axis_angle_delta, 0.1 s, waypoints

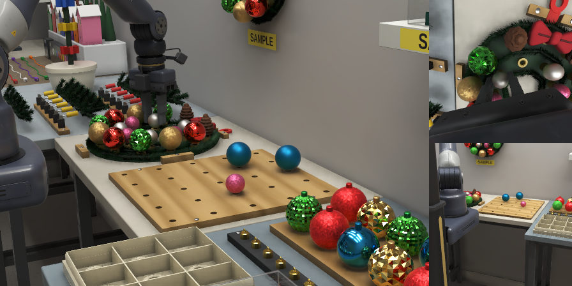R 489 262 31, 0 0 -100, 49 -87 0, 34. Base. Camera -32 -1342 423, 37 89 -26, 92 -40 -4

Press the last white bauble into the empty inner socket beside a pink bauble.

position: 0.0 0.0 -0.2; rotation: -0.02 -0.20 -0.98 0.8; gripper: 4.3
base: 0.1 0.0 0.0
